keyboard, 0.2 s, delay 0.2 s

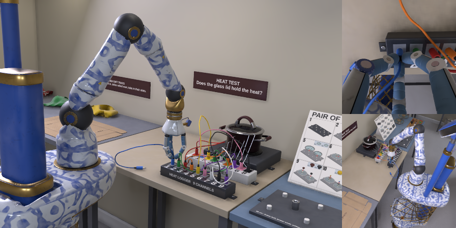R 26 511 1370, 0 100 0, 32 0 -95, 5, tips 0 -9 147, 11 7 147, -8 5 146. Base. Camera 590, 1 24 97, 100 -4 0

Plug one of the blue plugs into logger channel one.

> z10 thumb 0 -5 -1 index 2 1 0 middle -4 2 0
